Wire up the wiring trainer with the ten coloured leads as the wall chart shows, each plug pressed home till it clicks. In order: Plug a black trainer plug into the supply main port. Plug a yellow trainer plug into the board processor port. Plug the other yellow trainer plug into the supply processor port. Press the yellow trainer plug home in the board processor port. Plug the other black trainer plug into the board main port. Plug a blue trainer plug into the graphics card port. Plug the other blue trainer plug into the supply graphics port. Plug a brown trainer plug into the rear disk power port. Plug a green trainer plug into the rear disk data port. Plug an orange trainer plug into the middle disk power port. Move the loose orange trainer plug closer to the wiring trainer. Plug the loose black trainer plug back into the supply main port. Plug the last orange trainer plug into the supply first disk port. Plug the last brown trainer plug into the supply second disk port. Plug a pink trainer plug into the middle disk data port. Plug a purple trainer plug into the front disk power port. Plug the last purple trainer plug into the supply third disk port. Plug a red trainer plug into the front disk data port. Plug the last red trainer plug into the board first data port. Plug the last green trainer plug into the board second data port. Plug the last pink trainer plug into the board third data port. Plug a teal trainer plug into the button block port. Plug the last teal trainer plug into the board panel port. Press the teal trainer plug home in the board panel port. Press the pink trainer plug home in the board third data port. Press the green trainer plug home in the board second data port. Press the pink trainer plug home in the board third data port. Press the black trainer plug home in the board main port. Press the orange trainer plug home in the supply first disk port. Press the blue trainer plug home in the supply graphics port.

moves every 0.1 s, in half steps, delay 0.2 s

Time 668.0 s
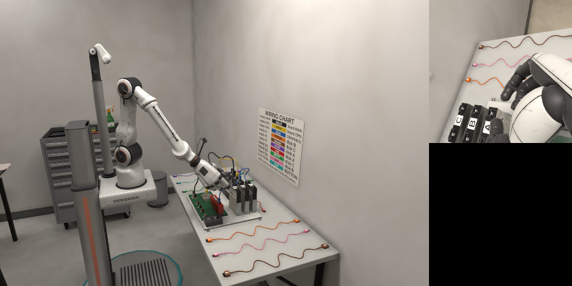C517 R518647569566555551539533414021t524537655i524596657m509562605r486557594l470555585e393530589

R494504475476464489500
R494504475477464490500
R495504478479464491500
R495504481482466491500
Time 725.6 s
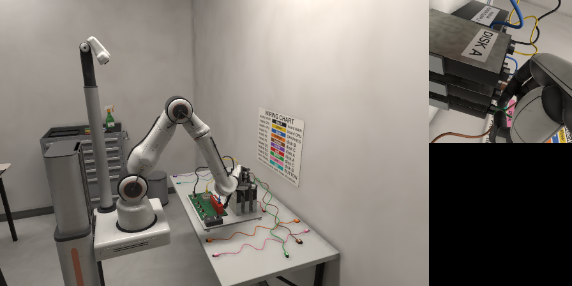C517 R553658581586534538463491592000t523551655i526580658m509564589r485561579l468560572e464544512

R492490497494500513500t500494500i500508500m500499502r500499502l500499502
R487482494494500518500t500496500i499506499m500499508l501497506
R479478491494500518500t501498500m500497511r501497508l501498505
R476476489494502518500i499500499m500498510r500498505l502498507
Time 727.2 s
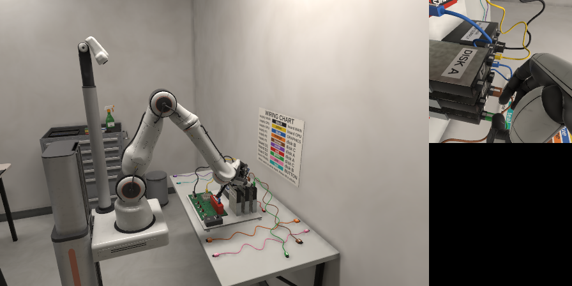C517 R544654577578553534465491593008t524546655i525588657m509561605r486557594l470555585e448537507

hold
hold
hold
hold
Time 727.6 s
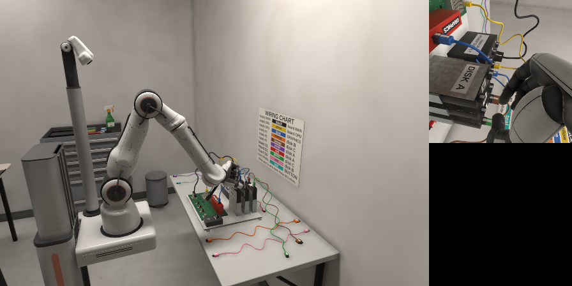C517 R534653571579552534466491593008t524546655i525588657m509561605r486557594l470555585e438537501

hold
R493494492495504496500t500497500i499503500
R490490487489510494500t500492500i499508500
R483488479482514494500
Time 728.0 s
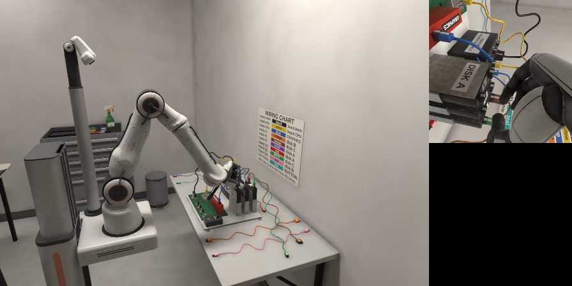C517 R535653572578552534466491594008t524546655i525588657m509561605r486557594l470555585e439537502

R481488472475516493500
R477490464469518494500
R475492457467520494500
R473496453463520499500
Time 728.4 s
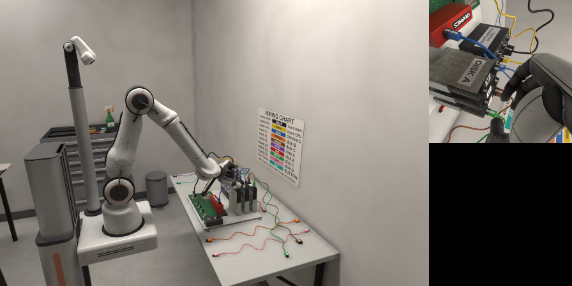C517 R533651566584551517476507597019t524538655i524595657m509562606r486557594l470555585e429533501

R472502452463518504500
R472506452465516508500
R472510452466514514500
R475512454466512517500
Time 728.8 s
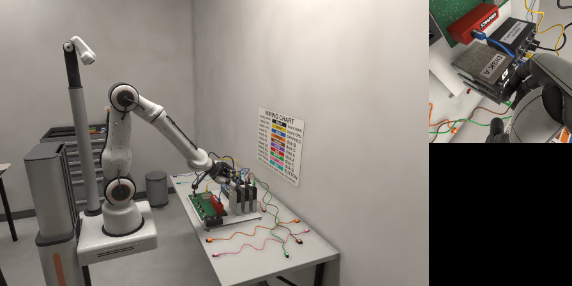C517 R527651554585552492489533594020t524538655i524596657m509562606r486557594l470555585e416530498

R480514458472512519500
R476520456473512527500
R471526449471512536500
R470532448474512543500
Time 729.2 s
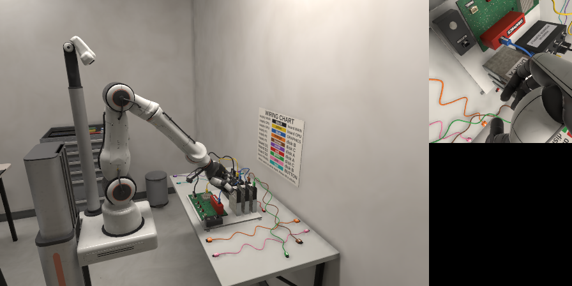C517 R522655544577557472492552585020t524538655i524596657m509562606r486557594l470555585e412529496

R474534449480514545500
R476536453487514546500
R478538454491514549500
R479540455496516550500
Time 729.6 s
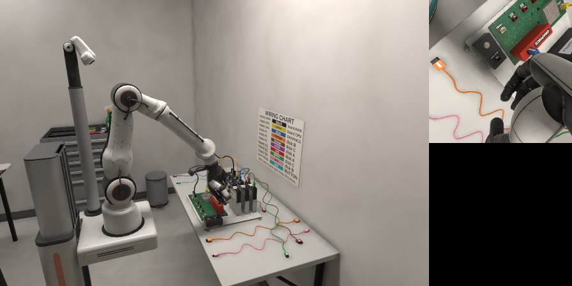C517 R515662533558569457482562576020t524538655i524596657m509562606r486557594l470555585e418530499

R481540459500518548500
R481540462507518546500
R483540464512518546500
R483540464516520544500
